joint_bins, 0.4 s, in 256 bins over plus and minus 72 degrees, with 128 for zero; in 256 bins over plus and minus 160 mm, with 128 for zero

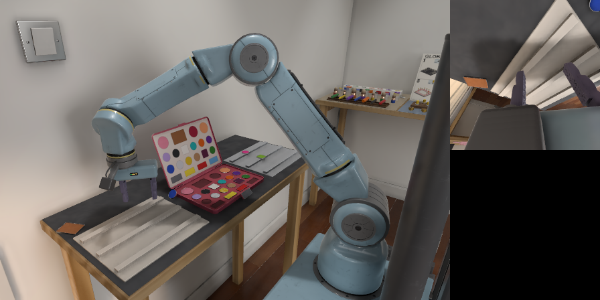R joints -15 34 26 89 -36 73 65, 523 285 54, 0 0 -100, -65 -76 0, 57. Torso joints 320. Camera -72 631 441, 59 -71 -38, -77 -63 -1

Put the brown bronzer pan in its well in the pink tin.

110 148 118 87 122 152 141 204 128
